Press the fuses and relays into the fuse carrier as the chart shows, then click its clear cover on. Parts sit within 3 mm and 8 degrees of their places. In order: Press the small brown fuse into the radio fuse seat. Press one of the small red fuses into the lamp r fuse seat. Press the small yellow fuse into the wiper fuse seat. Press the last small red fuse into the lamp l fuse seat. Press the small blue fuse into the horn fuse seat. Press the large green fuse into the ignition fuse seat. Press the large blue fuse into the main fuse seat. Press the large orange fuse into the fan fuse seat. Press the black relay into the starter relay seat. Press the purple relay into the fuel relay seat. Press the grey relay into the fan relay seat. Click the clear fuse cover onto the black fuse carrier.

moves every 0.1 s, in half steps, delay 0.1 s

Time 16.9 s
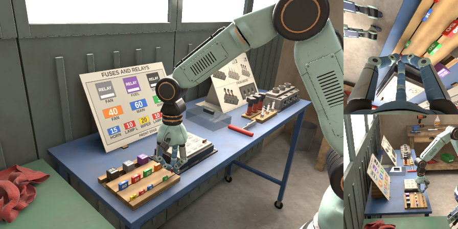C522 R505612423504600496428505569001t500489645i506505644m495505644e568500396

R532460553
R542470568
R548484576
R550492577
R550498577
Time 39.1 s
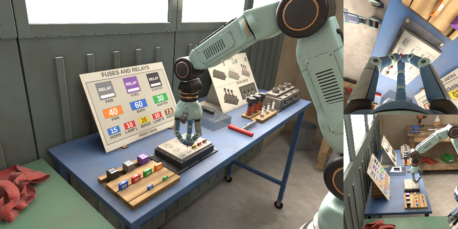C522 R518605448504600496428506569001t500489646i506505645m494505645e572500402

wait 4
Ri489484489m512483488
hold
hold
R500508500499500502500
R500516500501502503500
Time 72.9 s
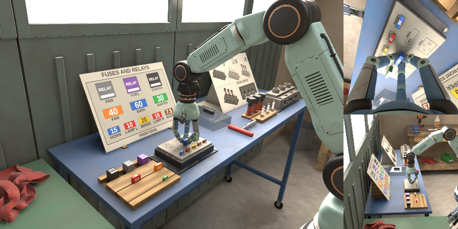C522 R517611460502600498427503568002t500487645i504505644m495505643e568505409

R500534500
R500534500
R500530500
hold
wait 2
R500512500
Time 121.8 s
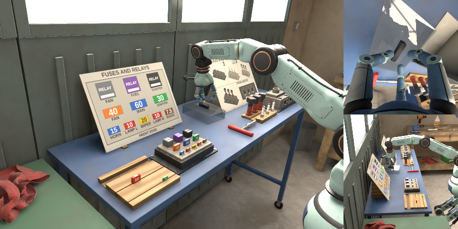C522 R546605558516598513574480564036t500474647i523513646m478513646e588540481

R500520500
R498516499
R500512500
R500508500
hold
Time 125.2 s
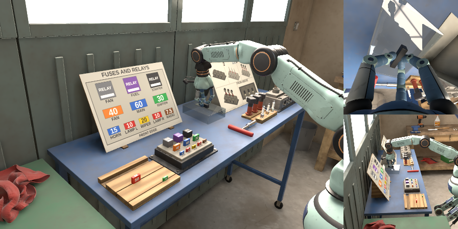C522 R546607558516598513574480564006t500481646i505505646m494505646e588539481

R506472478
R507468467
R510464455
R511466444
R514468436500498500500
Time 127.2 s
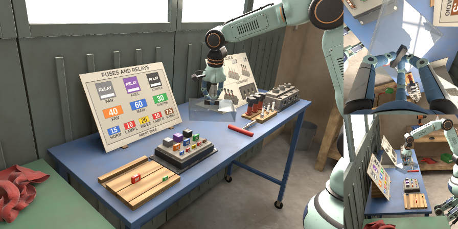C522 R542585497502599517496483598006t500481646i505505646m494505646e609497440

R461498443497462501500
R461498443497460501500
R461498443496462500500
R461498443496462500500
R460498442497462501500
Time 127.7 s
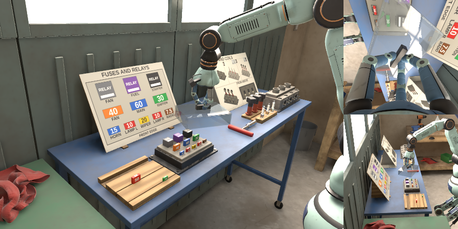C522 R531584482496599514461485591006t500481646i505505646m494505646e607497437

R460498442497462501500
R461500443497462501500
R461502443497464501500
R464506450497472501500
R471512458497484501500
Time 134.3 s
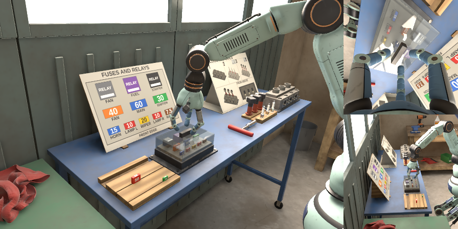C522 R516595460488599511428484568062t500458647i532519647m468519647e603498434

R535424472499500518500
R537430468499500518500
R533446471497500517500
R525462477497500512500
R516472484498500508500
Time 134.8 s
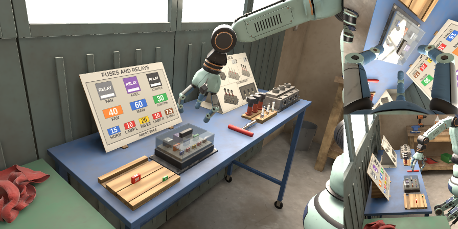C522 R524577453472595510432473568083t500450647i543525647m457525646e623491429

R510484490
R506490494499500502500
hold
hold
R500500500
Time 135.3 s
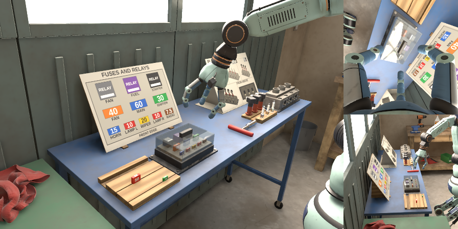C522 R526574451469595509433471568083t500450647i543525647m457525646e627490428

hold
hold
hold
hold
hold
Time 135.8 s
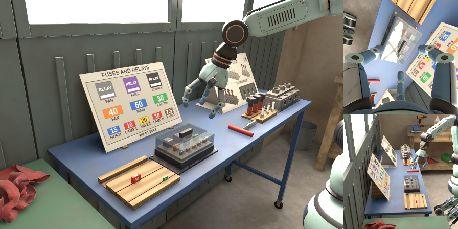C522 R526574451469595509433471568083t500450647i543525647m457525646e627490428

hold
hold
hold
hold
hold
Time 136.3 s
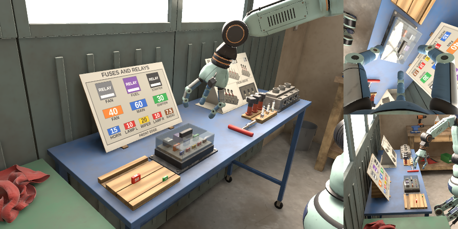C522 R526574451469595509433471568083t500450647i543525647m457525646e627490428

done
